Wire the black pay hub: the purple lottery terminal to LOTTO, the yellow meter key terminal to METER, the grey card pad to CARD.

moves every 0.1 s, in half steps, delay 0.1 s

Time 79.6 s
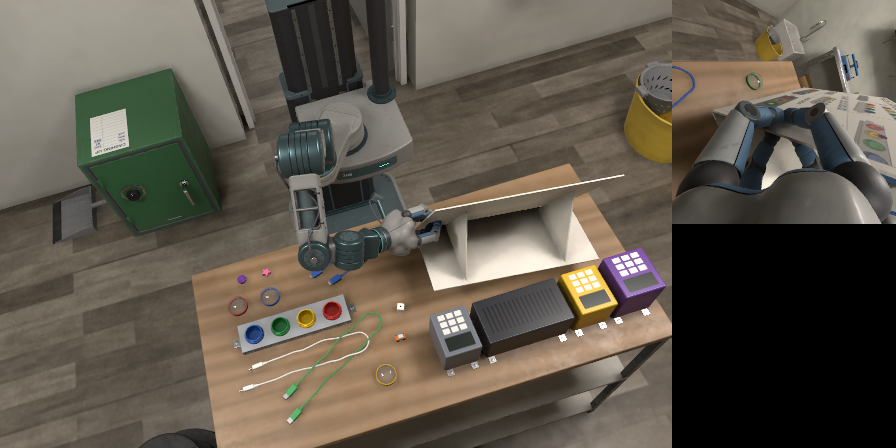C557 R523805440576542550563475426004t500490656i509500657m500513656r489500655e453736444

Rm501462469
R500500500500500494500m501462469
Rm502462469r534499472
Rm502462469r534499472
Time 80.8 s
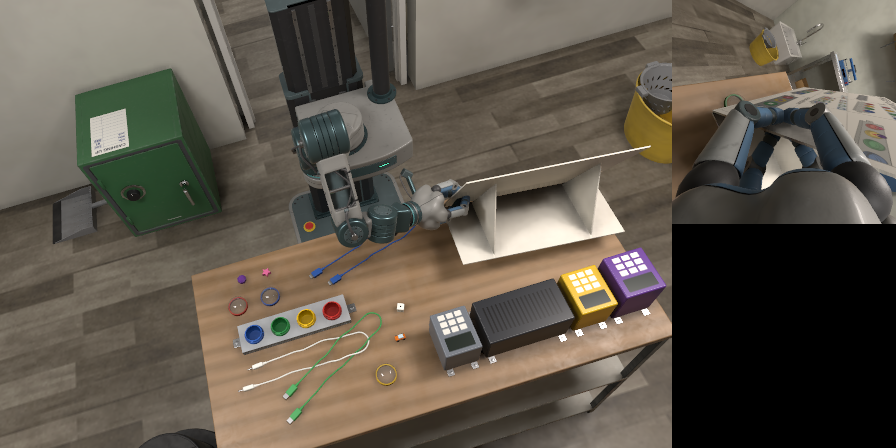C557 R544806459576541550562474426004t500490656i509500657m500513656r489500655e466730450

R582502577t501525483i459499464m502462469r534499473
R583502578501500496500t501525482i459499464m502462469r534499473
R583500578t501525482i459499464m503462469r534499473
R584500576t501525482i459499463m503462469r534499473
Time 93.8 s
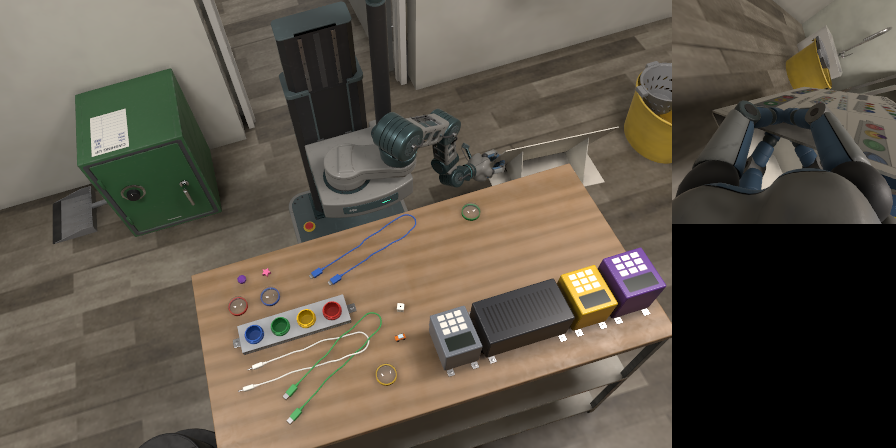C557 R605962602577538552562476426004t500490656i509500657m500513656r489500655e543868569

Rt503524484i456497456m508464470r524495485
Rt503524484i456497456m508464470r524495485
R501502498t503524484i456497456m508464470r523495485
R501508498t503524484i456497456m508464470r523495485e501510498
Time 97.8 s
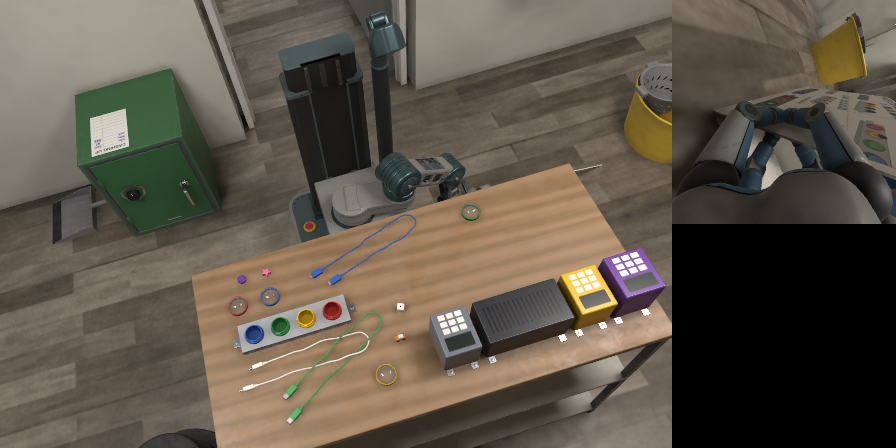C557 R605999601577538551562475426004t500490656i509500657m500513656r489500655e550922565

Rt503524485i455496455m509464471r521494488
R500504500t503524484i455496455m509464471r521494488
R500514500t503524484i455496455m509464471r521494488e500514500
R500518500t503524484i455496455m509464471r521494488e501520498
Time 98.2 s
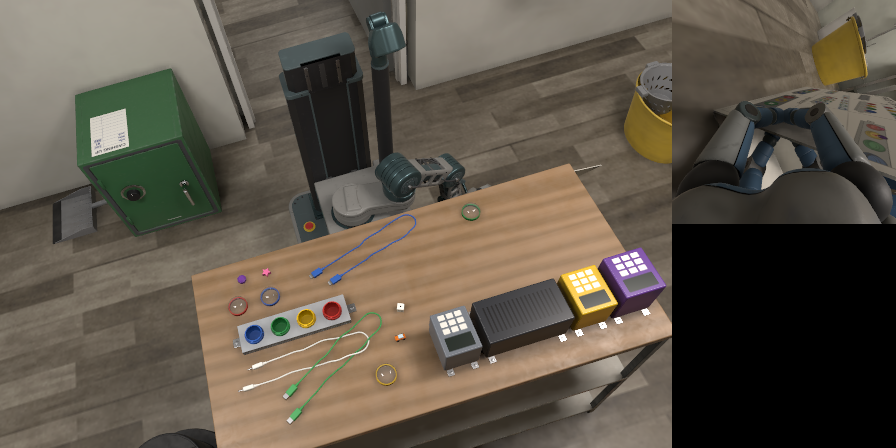C557 R605999602577538552562475426004t500490656i509500657m500513656r489500656e550922565

Rt503524484i455496455m509464471r521494488e499514502
Rt503523484i455496455m509464471r521494488
R497510501t503524484i455496455m509464471r520494488
Rt503523484i455496455m509464471r520494488
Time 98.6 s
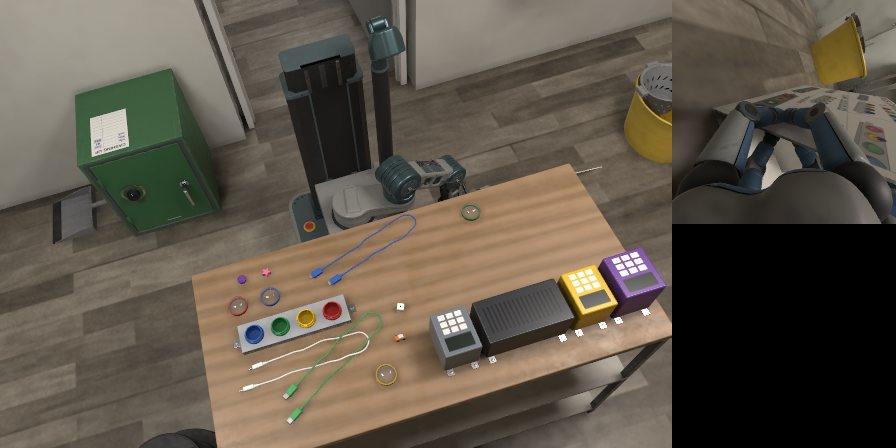C557 R606999601577537552562476425004t500490656i509500657m500513656r489500655e551924564

Rt503523484i455496455m509464471r520494488
Rt503523484i455496454m509464470r520494488
R497510503497500501500t502515491i469497476m506476484r512497493
Rt500503499i494499497m501496498r502499499
Rt500498500i502500500m500502500r498500500
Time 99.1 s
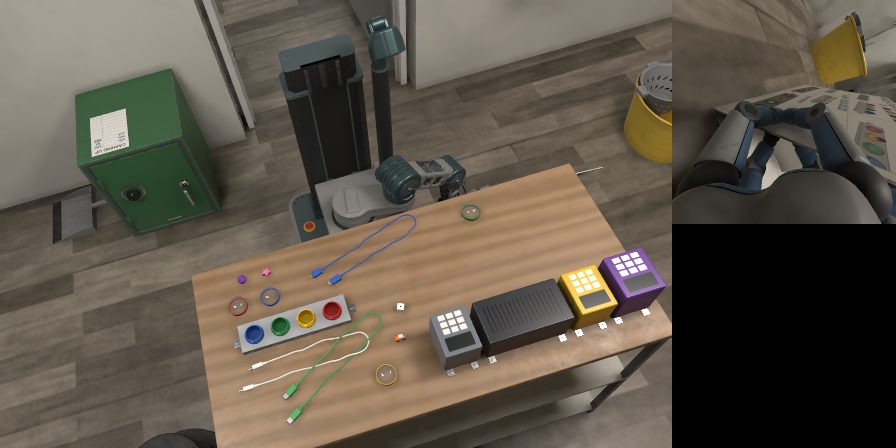C557 R606999601577538551562476425005t500489656i509500657m500513656r489500655e551924564

Rt500496500i503500500m500503500r496500500
Rt500492500i511500500m500507500r492500501
Rt500478500i525500499m500522500r476500501
Rt500477500i522500499m500524499r480500501
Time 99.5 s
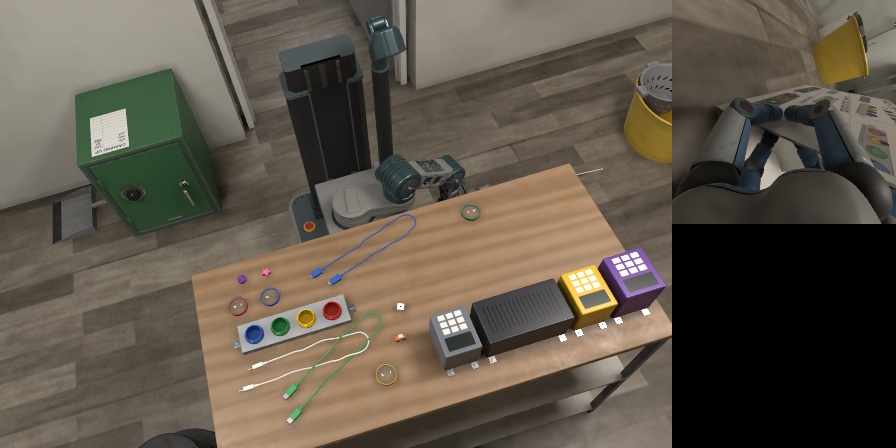C557 R605999602577538551562476425019t500482656i517500657m500520657r482500656e550925565

Rt500487501i513500500m500513501r488500501
Rt500498501m500502501
hold
hold
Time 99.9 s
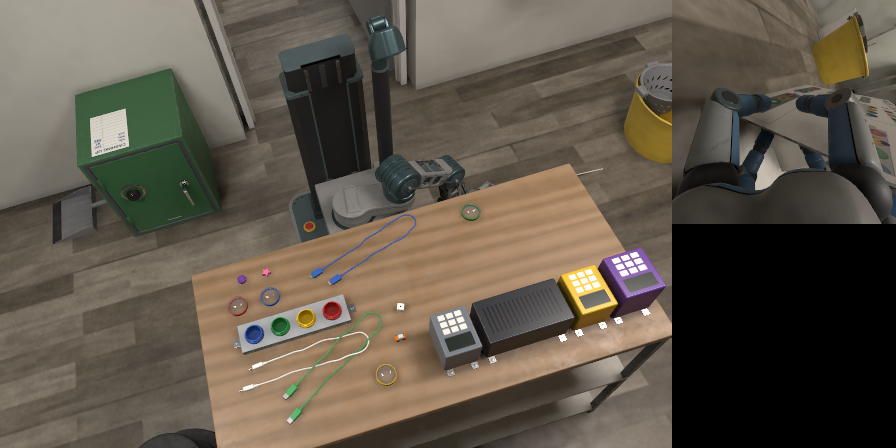C557 R605999602577538551562475426053t500465657i535500657m500536657r466500657e550925565

hold
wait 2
R481496495
R461490489
R444486484
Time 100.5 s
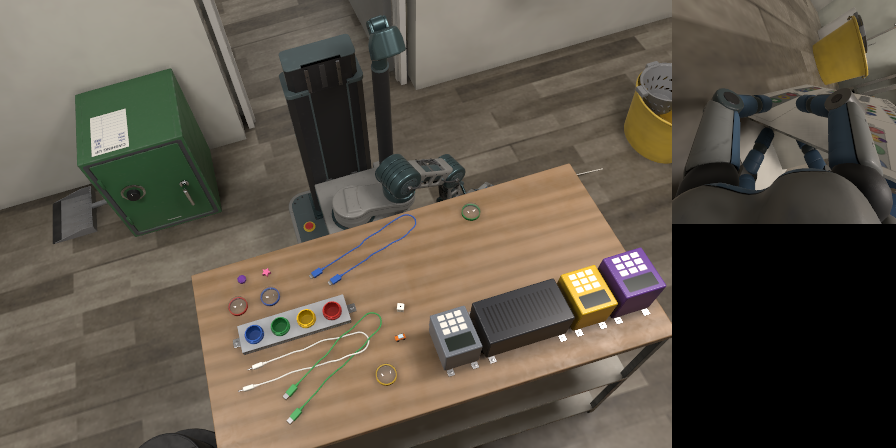C557 R603999601577538551562475426050t500466657i535500657m500535658r466500657e550924566

R438486482
R442488484
R453488488
R472492494
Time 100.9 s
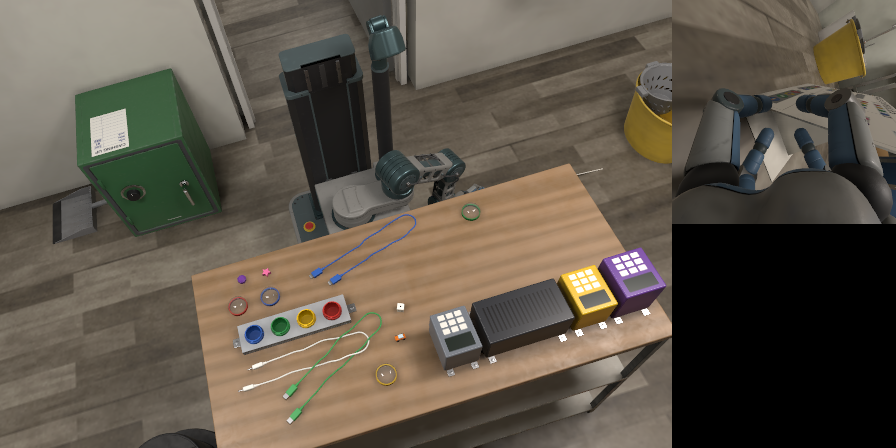C557 R591999597577538551562475425050t500466657i535500657m500535658r466500657e551922570

hold
hold
hold
R500498500
R500490500e499490504
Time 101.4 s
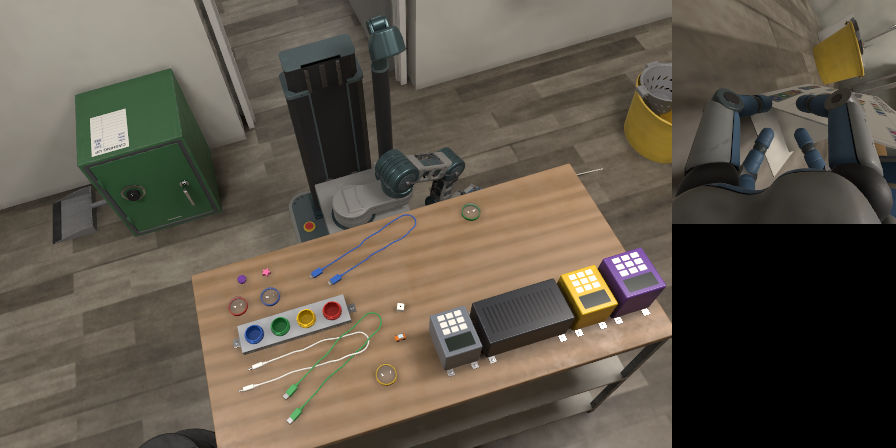C557 R588999597577538551562475425050t500466657i535500657m500535658r466500657e551922571

R500480500e499480502
R500468500e498468499
R500460500e500460500
R500450500e503450503
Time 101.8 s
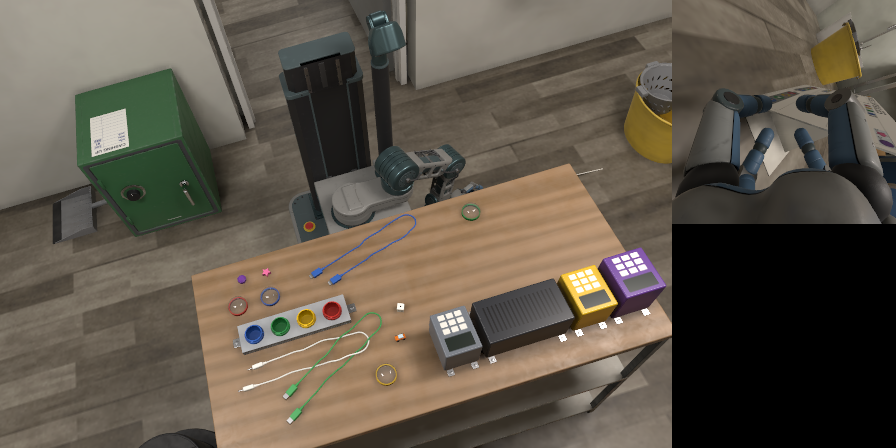C557 R588999597577538551562475425050t500466657i535500657m500535658r466500657e551918572

R500448500e505450504
R500452500e502454501
R500456500e500456500
R501456498e500456500
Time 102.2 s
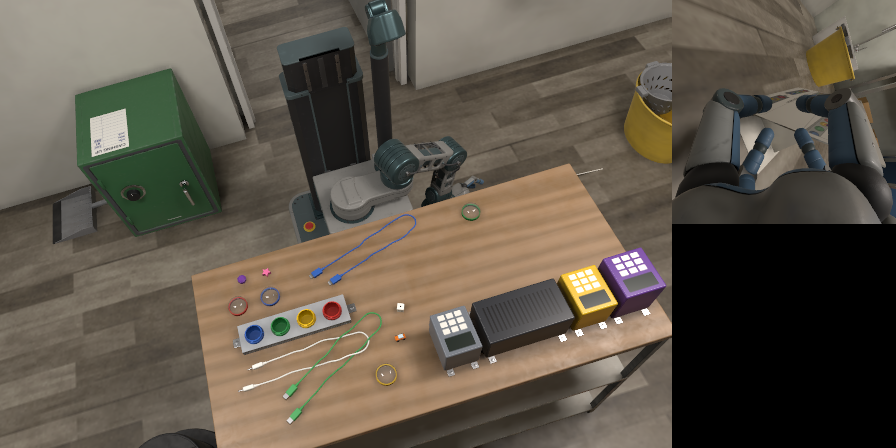C557 R588999597577538551562475425050t500466657i535500657m500535658r466500657e551908572

R500458500e500458500
R500458500e500458500
R500460500e498460499
R500458500e498458499
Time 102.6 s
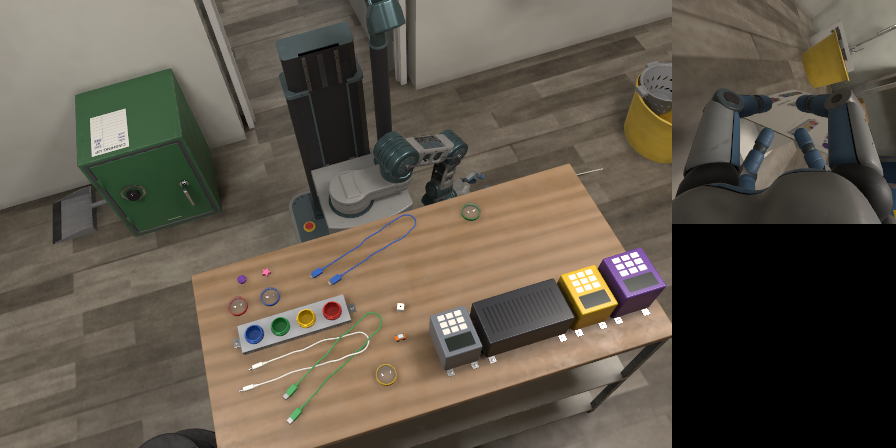C557 R588993597577538551562475425050t500466657i535500657m500535658r466500657e551899572

R500456500e500456500
R500454500e502454501
R500458500e500458500
R500460500e498460499
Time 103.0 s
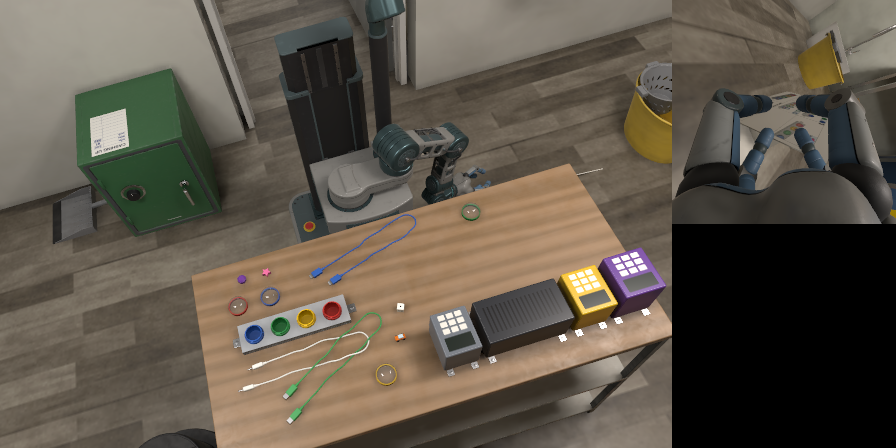C557 R588984597577538551562475425050t500466657i535500657m500535658r466500657e551890572

R500458500e500458500
R500458500e500458500
R500458500e501458498
R500458500e500458500
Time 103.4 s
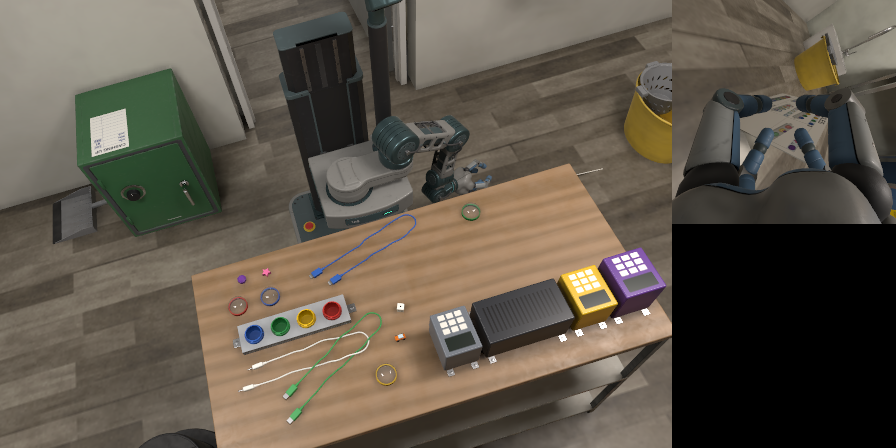C557 R588975597577538551562475425050t500466657i535500657m500535658r466500657e551881572

R500458500e500458500
R500462500e498462499
R500468500e495468496
R498478499e495476496
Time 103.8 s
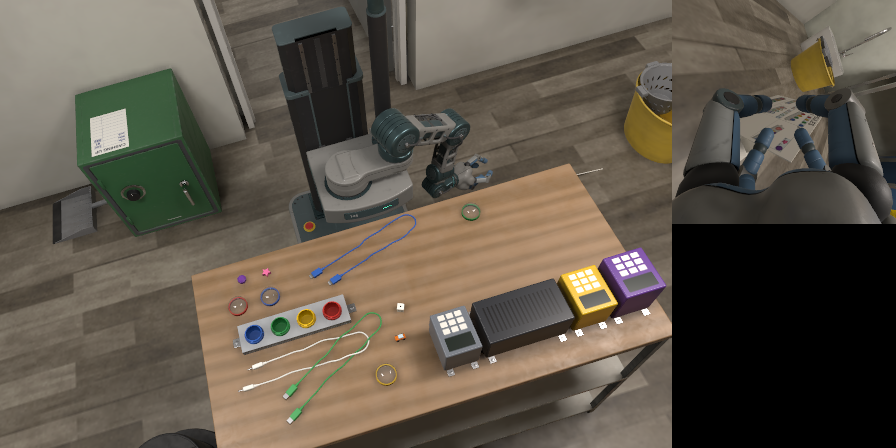C557 R588967597577538551562475425050t500466657i535500657m500535658r466500657e551872572

R498490499e496488499
hold
hold
hold
R500498500
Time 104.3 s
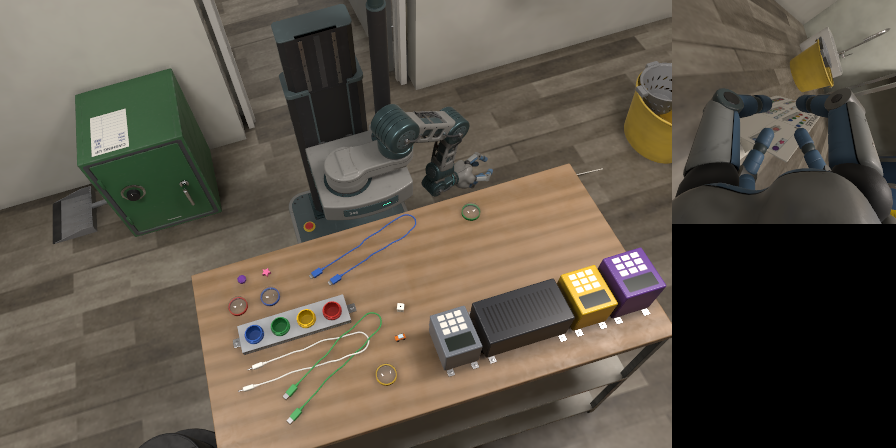C557 R588965597577538551562475425050t500466657i535500657m500535658r466500657e550869572

hold
R500496500
R500490500e500490500
R500482500e500482500
R500470500e500470500
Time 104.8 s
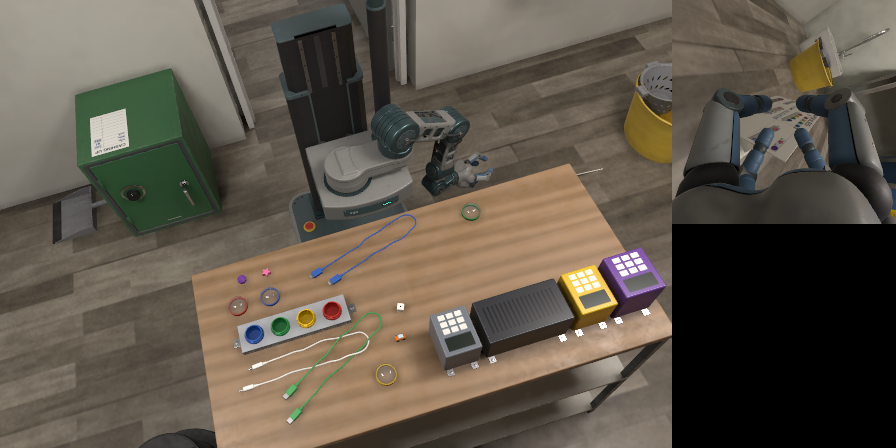C557 R588963597577538551562475425050t500466657i535500657m500535658r466500657e550869572

R500462500e500460500
R500452500e502452501
R500444500e506446502
R500448500e504448501
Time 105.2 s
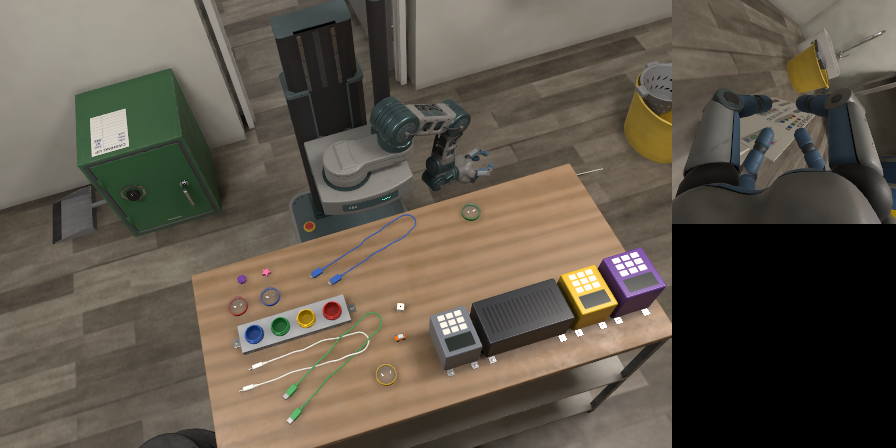C557 R588955597577538551562475425050t500466657i535500657m500535658r466500657e551861572

R500452500e502452501
R500456500e500456500
R500454500e500456500
R500454500e500454500
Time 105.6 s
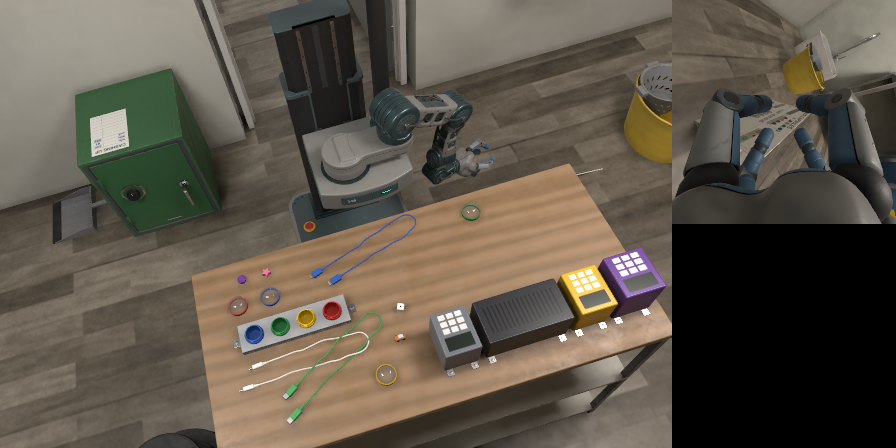C557 R588945597577538551562475425050t500466657i535500657m500535658r466500657e551850572

R500458500e498458499
R500458500e500458500
R500458500e500458500
R500456500e500456500
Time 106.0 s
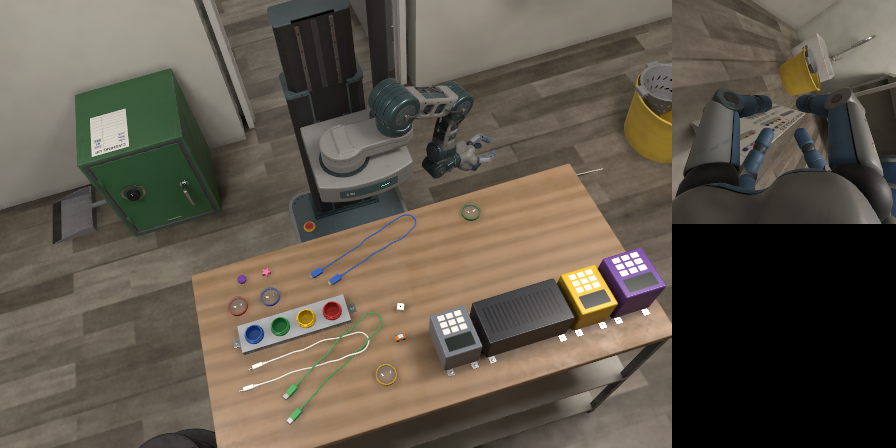C557 R588935597577538551562475425050t500466657i535500657m500535658r466500657e551841572

R500456500e500456500
R500456500e500456500
R500456500e500456500
R500456500e500456500
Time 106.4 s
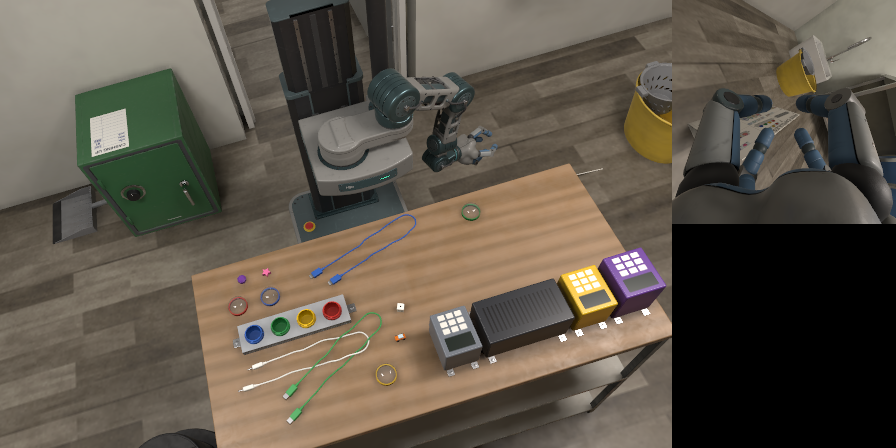C557 R588926597577538551562475425050t500466657i535500657m500535658r466500657e551832572

R500458500e500458500
R500460500e498460499
R500456500e500458500
R500458500e500458500
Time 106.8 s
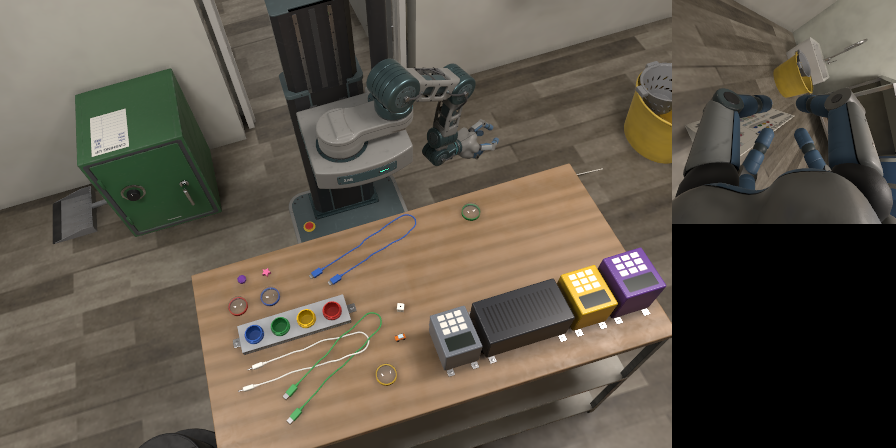C557 R588917597577538551562475425050t500466657i535500657m500535658r466500657e551823572

R500464500e496464499
R498474499e493474495
R498486499e495488496
Re500494500
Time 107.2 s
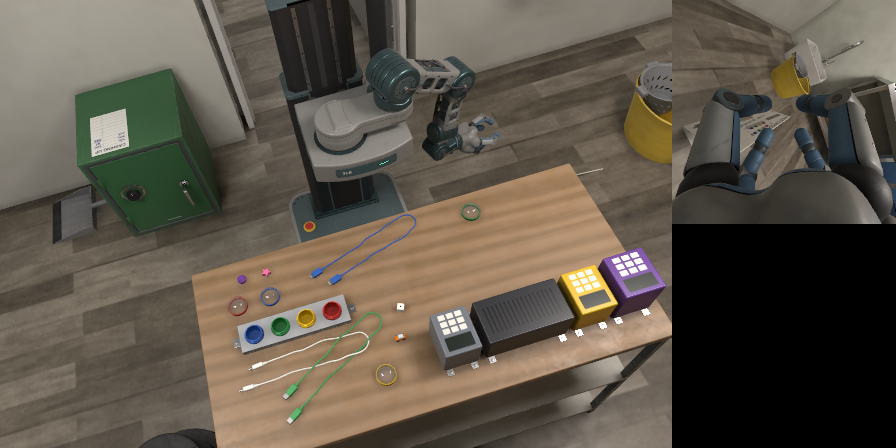C557 R588911597577538551562475425050t500466657i535500657m500535658r466500657e550816572

hold
hold
hold
R509472493m500499500
